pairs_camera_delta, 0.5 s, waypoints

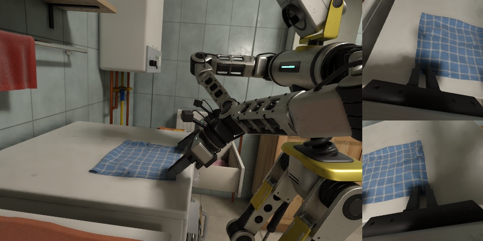R 2 86 788, -79 58 19, 8 -21 97, 15. L -22 131 574, -71 65 25, 15 -20 97, 16. Base. Camera 1120, 8 -97 -22

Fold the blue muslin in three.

R: position x=+0 y=+3 z=-4 rotation rx=+0.1 ry=-0.2 rz=-0.7 grip=-9 | L: position x=+0 y=+1 z=+4 rotation rx=-0.1 ry=+0.2 rz=-0.5 grip=-9 | base forward=+0 left=+0 turn_left=+0.0
